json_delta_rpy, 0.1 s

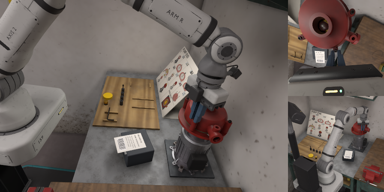R 675 -18 292, 0 0 -100, 52 -85 0, 8. Base. Camera 507 -429 637, 1 82 -58, 99 7 11

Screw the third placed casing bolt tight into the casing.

{"arm": {"position": {"x": 0.1, "y": 1.4, "z": 0.0}, "rotation": {"roll": 0.0, "pitch": 0.1, "yaw": -9.6}, "grip": 0.17}}
